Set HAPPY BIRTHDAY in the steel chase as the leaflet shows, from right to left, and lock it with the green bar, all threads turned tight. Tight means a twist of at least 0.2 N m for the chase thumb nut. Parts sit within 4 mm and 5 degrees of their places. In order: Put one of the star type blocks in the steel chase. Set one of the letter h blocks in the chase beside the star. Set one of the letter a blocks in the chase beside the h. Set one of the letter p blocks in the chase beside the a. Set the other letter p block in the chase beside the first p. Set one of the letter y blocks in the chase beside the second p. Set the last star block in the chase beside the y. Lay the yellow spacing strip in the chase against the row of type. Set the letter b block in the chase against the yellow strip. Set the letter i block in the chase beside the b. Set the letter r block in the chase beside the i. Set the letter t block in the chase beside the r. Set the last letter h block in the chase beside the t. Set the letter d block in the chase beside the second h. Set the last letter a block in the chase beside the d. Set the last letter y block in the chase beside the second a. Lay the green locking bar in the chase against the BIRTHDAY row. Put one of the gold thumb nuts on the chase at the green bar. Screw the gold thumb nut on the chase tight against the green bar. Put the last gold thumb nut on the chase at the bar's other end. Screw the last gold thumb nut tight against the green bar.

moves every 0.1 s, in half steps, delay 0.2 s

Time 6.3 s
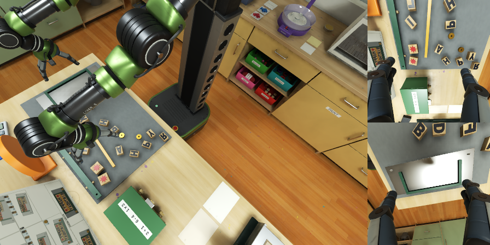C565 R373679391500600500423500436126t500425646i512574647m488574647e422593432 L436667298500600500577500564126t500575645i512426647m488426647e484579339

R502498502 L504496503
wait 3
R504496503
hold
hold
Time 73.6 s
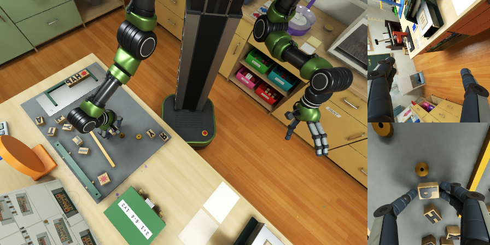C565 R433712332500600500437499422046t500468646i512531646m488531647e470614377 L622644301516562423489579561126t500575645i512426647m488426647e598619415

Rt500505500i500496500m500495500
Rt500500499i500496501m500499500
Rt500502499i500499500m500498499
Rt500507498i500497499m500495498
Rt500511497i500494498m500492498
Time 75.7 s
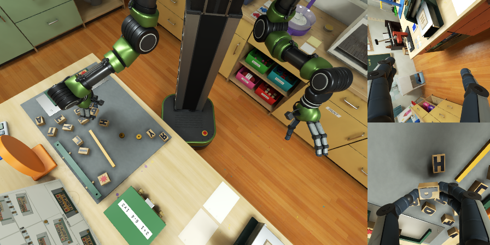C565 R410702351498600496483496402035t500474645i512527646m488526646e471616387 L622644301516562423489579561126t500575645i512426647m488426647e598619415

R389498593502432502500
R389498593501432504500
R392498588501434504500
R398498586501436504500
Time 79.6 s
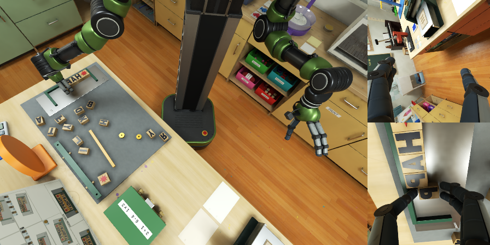C565 R363712389503600499572497430044t500469645i512530646m488530647e445608392 L622644301516562423489579561126t500575645i512426647m488426647e598619415

R499494506517500520500
R493494511512500517500
R488496516507500509500
R486498518
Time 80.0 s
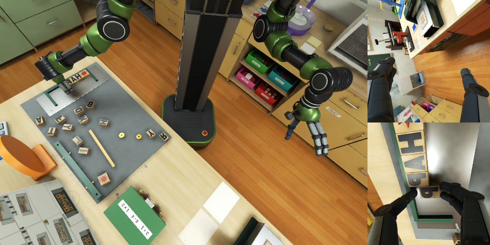C565 R363711389494600506571509430045t500468645i512530646m488530647e450610391 L622644301516562423489579561126t500575645i512426647m488426647e598619415

R486498516
R488498514
R491498511
R495498509
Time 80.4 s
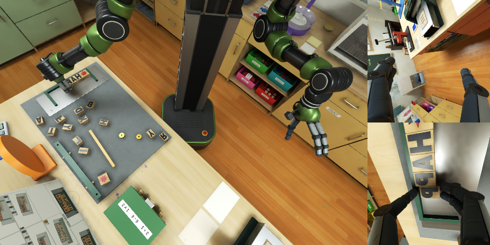C565 R361711392490599509571514431045t500468645i512530646m488531647e448609391 L622644301516562423489579561126t500575645i512426647m488426647e598619415

hold
hold
Ri500499501
hold
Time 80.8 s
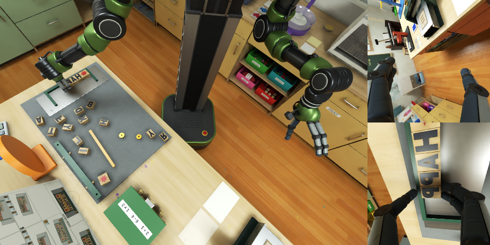C565 R359711393490599509571514431046t500468645i512532646m488532647e446608392 L622644301516562423489579561126t500575645i512426647m488426647e598619415

hold
R506494497
R511488493m500498500
R513474492i500498499
R513464492500502500500i500499499m500499500
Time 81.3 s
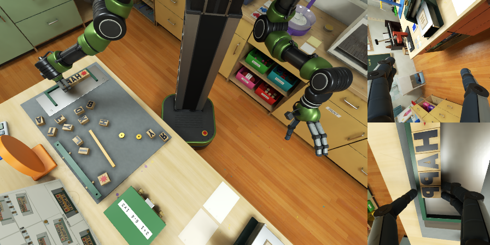C565 R360710393490599509571514431046t500468645i512532647m488532647e447608392 L622644301516562423489579561126t500575645i512426647m488426647e598619415

R521462489500512500500
R536468483498524498500i500501500m500501500
R559478470496544497500
R582488459491562493500
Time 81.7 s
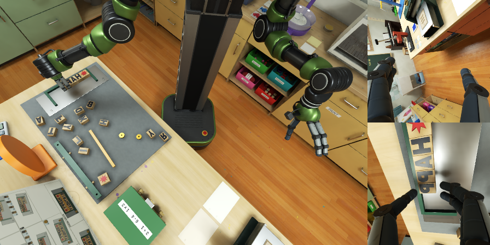C565 R362705391490599510568514428045t500468645i512530646m488530647e453611392 L622644301516562423489579561126t500575645i512426647m488426647e598619415

R600492449487578494500
R614492443481588492500
R621488440480594499500
R625486440480596505500
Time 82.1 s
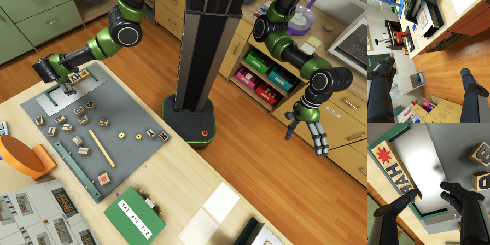C565 R376703383496600507537508408046t500468645i512531646m488531647e459614391 L622644301516562423489579561126t500575645i512426647m488426647e598619415

R625482440481594510500
R625480440480592515500
R624478442478592515500
R624478442473594511500
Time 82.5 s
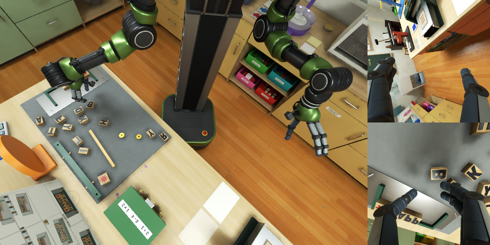C565 R397700372492600497482496402046t500468645i512531646m488531647e470617392 L622644301516562423489579561126t500575645i512426647m488426647e598619415

R624480442472594504500
R625480440471594496500
R625482438472592487500
R623484438475592481500
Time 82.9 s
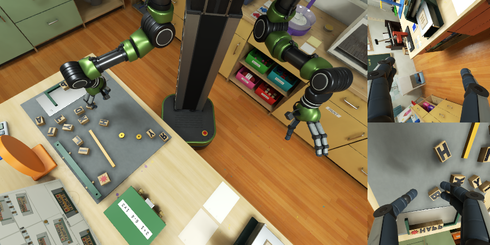C565 R418697362481598490434480427046t500468645i512531646m488531647e486620399 L622645301516562423489579561126t500575645i512426647m488426647e598619415

R621488438479592474500
R619490438486594470500
R617490439494592469500
R614490441504590469500
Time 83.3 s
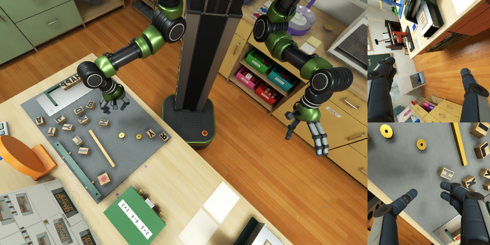C565 R439694351485598487405482475046t500468645i512531646m488531647e496619406 L622645301516562423489579561126t500575645i512426647m488426647e598619415

R612488441509588475500
R612488441511586478500
R608488444508584485500
R602488449505578489500
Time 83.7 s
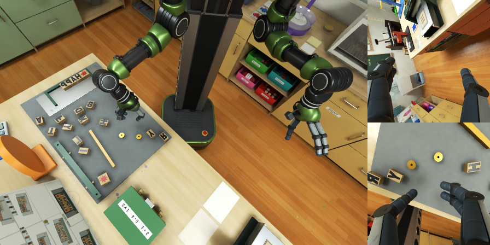C565 R459692340495600495404496528046t500468645i512531646m488531647e499619412 L622645301516562423489579561126t500575645i512426647m488426647e598619415

R585488457501566494500
R566490467498550496500
R538494481496532499500
hold
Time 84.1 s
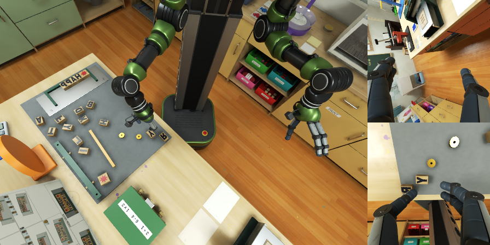C565 R476690332499600501425499566046t500468645i512531646m488531647e499618419 L622645301516562423489579561126t500575645i512426647m488426647e598619415

hold
R500500500
hold
hold
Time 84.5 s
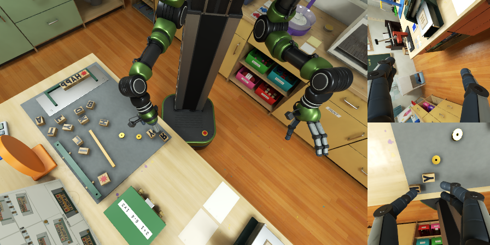C565 R479690330499600500432500573046t500468645i512531646m488531647e498617422 L622645301516562423489579561126t500575645i512426647m488426647e598619415

hold
R498500502
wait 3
R498500502 L500500502
R498510502e500510498 L500508502e500510500
R500526502e500528498 L500526502e500526500
R500544502e500544498 L500544502e500542500
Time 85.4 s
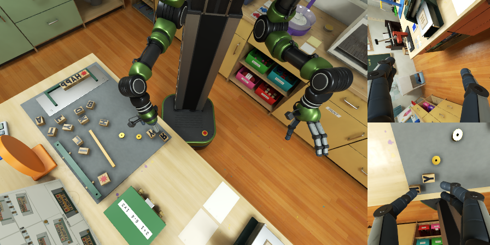C565 R479690330499600499432500573046t500468645i512531646m488531647e498617422 L622645301516562423489579561126t500575645i512426647m488426647e598619415

R500554500e500552498 L500554502e500550502
R500554500e500552498 L500554502e500552502
R500544502e500552500 L498544502e500552500
R500526502e500536500 L498526502e500536498
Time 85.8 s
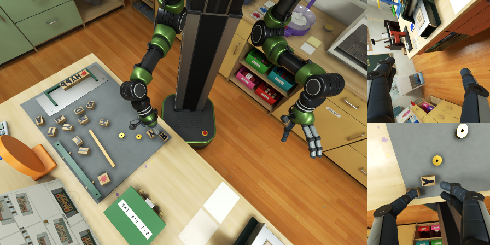C565 R479697330500600500431500573046t500468645i512531646m488531647e498623422 L622651301516562423489579561126t500575645i512426647m488426647e598625415

L500510502
hold
hold
hold
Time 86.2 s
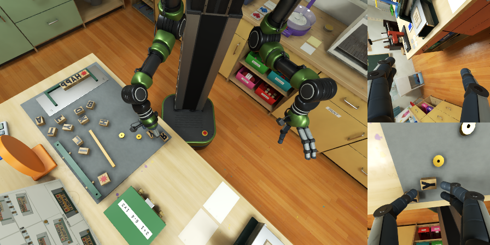C565 R479702330499600499432500573046t500468645i512531646m488531647e498630422 L622657301516562423489579561126t500575645i512426647m488426647e598632415

R500512502502500500500
R500524500502500498500
R500534500
R500536500
R500536502
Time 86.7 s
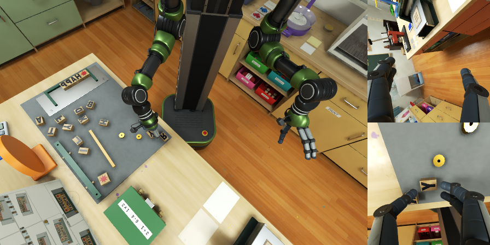C565 R479705330500600500431500573046t500468645i512531646m488531647e498630421 L622657301516562423489579561126t500575645i512426647m488426647e598632415

R501530504
R500522502
R500514502
R500508502
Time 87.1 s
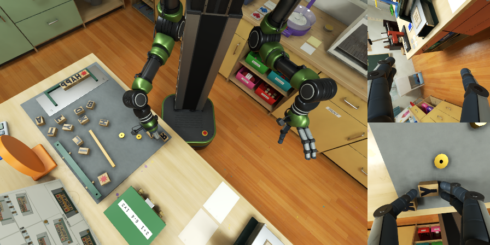C565 R479711330501600501432500573046t500468645i512531646m488531647e497630419 L622657301516562423489579561126t500575645i512426647m488426647e598632415

hold
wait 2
Rt500505500i500495500m500495500
hold
Rt500505500i500495500m500495500
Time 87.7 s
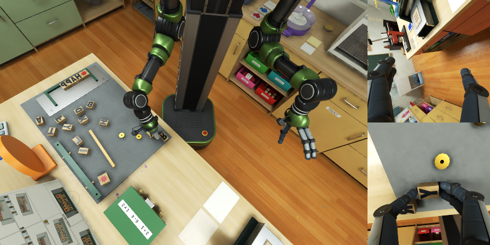C565 R479713330500600500432500573046t500468645i512531646m488531647e497630419 L622657301516562423489579561126t500575645i512426647m488426647e598632415

Rt500505500i500495500m500495500
Rt500501500i500499500m500499500
Rt500504499i500497499m500496499
Rt500509497i500493498m500493498
Rt500511497i500492498m500492498
R500494500i500492498m500492498
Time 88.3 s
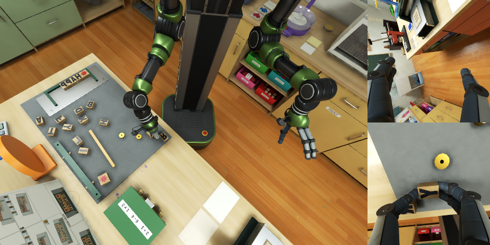C565 R479713330500600500432500573037t500472646i512527647m488527647e497630419 L622657301516562423489579561126t500575645i512426647m488426647e598632415

R500486500t500510497i500491498m500491498
R500474502
R500462502
R493456505500494500500
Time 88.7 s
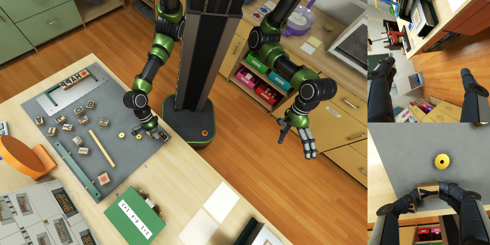C565 R479712330500600500432500573035t500474645i512526646m488526647e497630419 L622657301516562423489579561126t500575645i512426647m488426647e598632415

R481458510500484500500
R458466521498468500500
R434476533496450502500
R413486541493434507500
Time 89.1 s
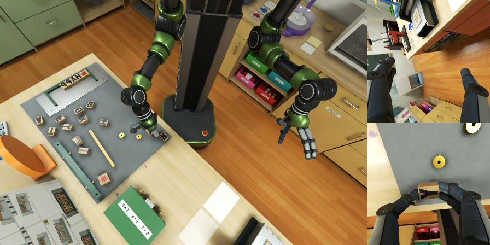C565 R478705330500600500429500571035t500474645i512526646m488526647e498630420 L622657301516562423489579561126t500575645i512426647m488426647e598632415

R397492547486424514500
R392494552482418520500
R392494554481416529500
R390494554486414536500
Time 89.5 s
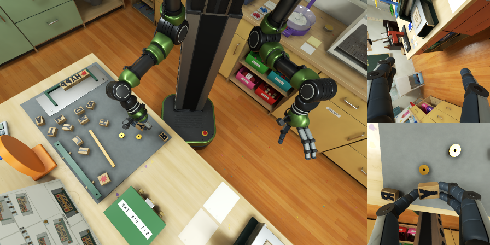C565 R464702336497600495409500542035t500474645i512526646m488526647e500631415 L622657301516562423489579561126t500575645i512426647m488426647e598632415

R386494555497412539500
R382496557509410539500
R378498558519410536500
R376498556526410533500
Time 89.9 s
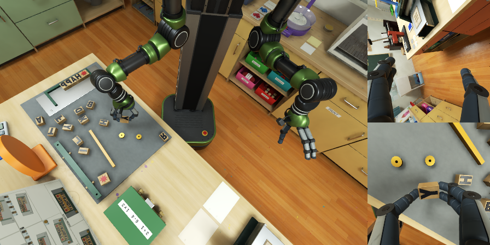C565 R445701345485597481402484493035t500474645i512526646m488526647e500631410 L622657301516562423489579561126t500575645i512426647m488426647e598632415

R374498556532410528500
R374498556535410524500
R374498556538410515500
R374500556539410507500
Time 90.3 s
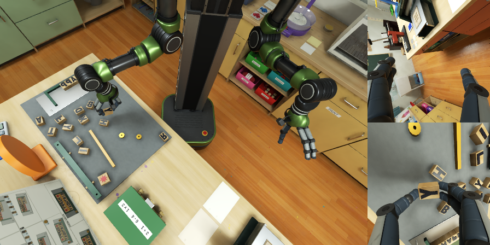C565 R423701354477595481424470442035t500474645i512526646m488526647e493632404 L622657301516562423489579561126t500575645i512426647m488426647e598632415

R374502554538410495500
R376504554534410486500
R376504552531410476500
R374502554525408477500
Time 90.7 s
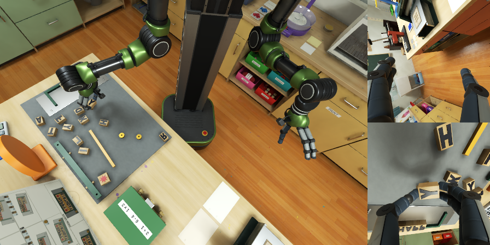C565 R402701364480597489467483407035t500474645i512526646m488526647e481632396 L622657301516562423489579561126t500575645i512426647m488426647e598632415

R372500557518404482500
R376500558511406489500
R382498555506408497500
R395498550502420502500
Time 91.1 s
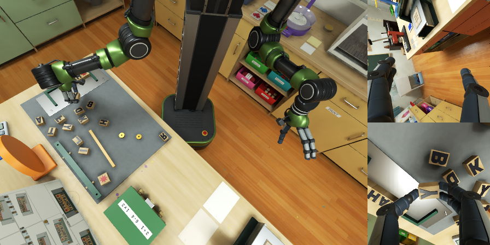C565 R381702373498600498519498402035t500474645i512526646m488526647e463627390 L622657301516562423489579561126t500575645i512426647m488426647e598632415

R414498539501434504500
R441498528501454504500
R468498514501474504500
hold
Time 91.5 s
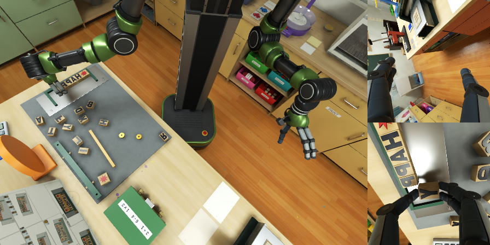C565 R362702381501600500563499422035t500474645i512526646m488526647e453624391 L622657301516562423489579561126t500575645i512426647m488426647e598632415

hold
hold
hold
hold
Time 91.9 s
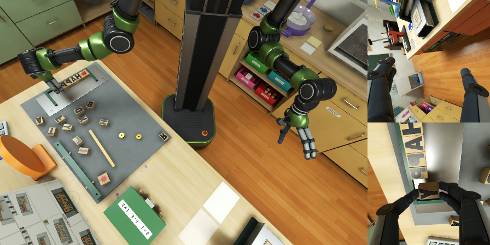C565 R358702383500600500572500430035t500474645i512526646m488526647e451623392 L622657301516562423489579561126t500575645i512426647m488426647e598632415

R502498502
R504498501
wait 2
R502496500
hold
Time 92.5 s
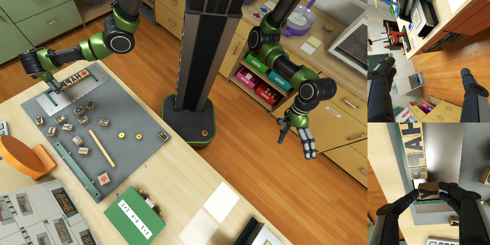C565 R358703383500600500572500430035t500474645i512526646m488526647e451623392 L622657301516562423489579561126t500575645i512426647m488426647e598632415

hold
R501506504498502498500
R501516504
R501526504498502498500
R502528504
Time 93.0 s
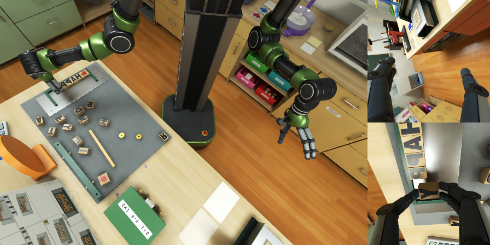C565 R358703383500600500571500430035t500474645i512526646m488526647e451623391 L622657301516562423489579561126t500575645i512426647m488426647e598632415

R502526504
R502522502
R502516502
R502512502
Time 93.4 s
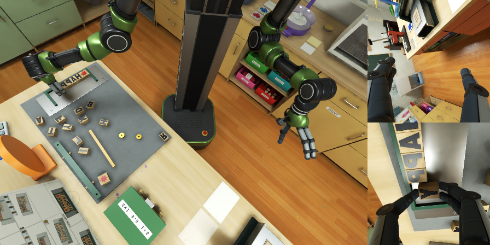C565 R358708383501600499571499429035t500474645i512526646m488526647e449622391 L622657301516562423489579561126t500575645i512426647m488426647e598632415

R502508504
R504508503
R505506505
hold
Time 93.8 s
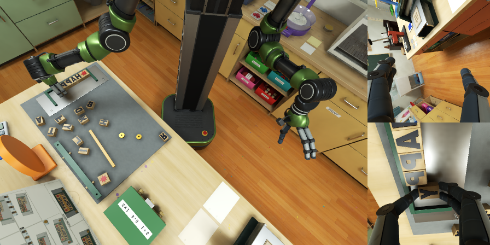C565 R358711383501600499571499429035t500474645i512526646m488526647e448621391 L622657301516562423489579561126t500575645i512426647m488426647e598632415

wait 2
Rt500507498i500493498m500493498
Rt500502500i500498500m500497500
R502498502t500499500i500501500m500501500
Rt500498500i500502500m500502500
Rt500497500i500503500m500504500
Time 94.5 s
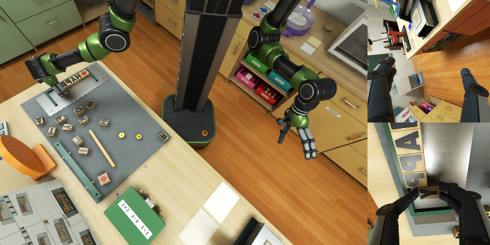C565 R359712383501600499571499429036t500473645i512527647m488527647e448621391 L622657301516562423489579561126t500575645i512426647m488426647e598632415

Ri500503500
Rt500498500
Rt500498500
R502498502500500502500
R502496502507500507500
R502494502514498514500t500499500
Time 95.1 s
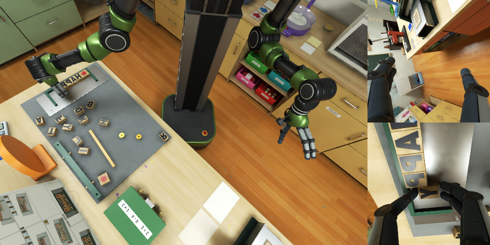C565 R359712383501600499571499429044t500470645i512530647m488530647e448621391 L622657301516562423489579561126t500575645i512426647m488426647e598632415

R501492506518498518500
R495492509516498516500
R490494513
R486498516
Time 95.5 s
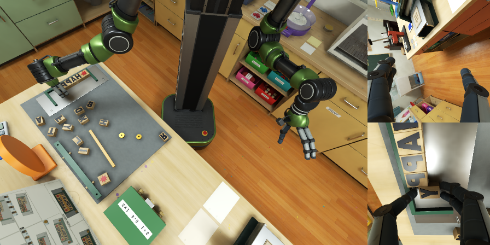C565 R359711384494600505571508430045t500468645i512530647m488530647e451623390 L622657301516562423489579561126t500575645i512426647m488426647e598632415

R486498518
R488498516
R492498513
R493498509
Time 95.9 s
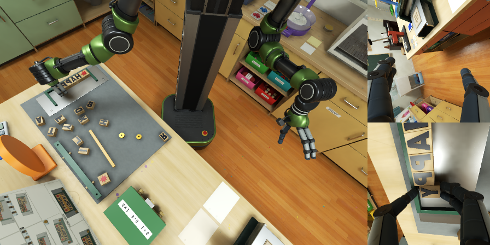C565 R356711386490599510571514431045t500468645i512530647m488531647e450622390 L622657301516562423489579561126t500575645i512426647m488426647e598632415

hold
hold
hold
hold
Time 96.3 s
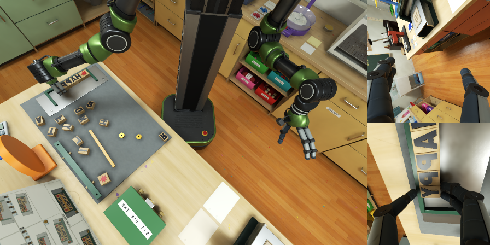C565 R354711388490599509571513431046t500468645i512531647m488531647e448622391 L622657301516562423489579561126t500575645i512426647m488426647e598632415

hold
R501496504
Rm500500499
hold
Rm500499499
hold
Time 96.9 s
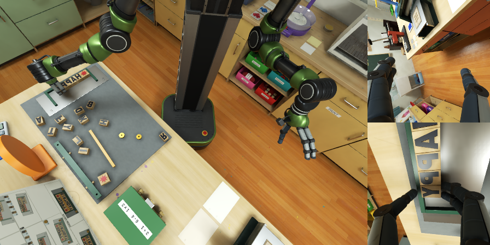C565 R354710388490599509571514431046t500468645i512532647m488532647e448622391 L622657301516562423489579561126t500575645i512426647m488426647e598632415

Rm500498500
hold
R504496499
R509494495i500498499
R513484492m500498500
R511468495i500499500m500499500
R513460488500496500500i500501500m500501500
